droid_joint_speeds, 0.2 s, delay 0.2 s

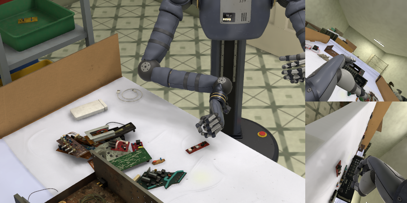R joints 41 26 -72 102 -27 -88 10, 586 -160 64, 50 -79 -35, 84 54 0, 0, tips 18 36 107, 19 53 108, 6 44 74, -10 40 66, -21 39 60. L joints 43 19 -5 92 87 -61 33, 620 104 372, -7 -99 -13, -96 10 -25, 96, tips 15 12 123, 21 -106 124, 4 -106 125, -13 -107 122, -28 -104 102. Torso joints 614. Camera 2024 -219 1213, -82 -6 -57, -4 100 -5

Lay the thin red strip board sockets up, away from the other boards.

[-0.02, 0.07, 0.22, 0.12, 0.37, 0.10, 0.02, 0.80, -0.005, -0.080, 0.001, -0.010, 0.105, -0.001, 0.000, 0.000, 0.000, 0.000, 0.000, 0.000, 0.000, 0.000, 0.000, 0.00, 0.00, 0.00, 0.00, 0.00, 0.00, 0.00, 0.00, 0.000, 0.000, 0.000, 0.000, 0.000, 0.000, 0.000, 0.000, 0.000, 0.000, 0.000, 0.000, 0.000, 0.000, 0.000, 0.000]
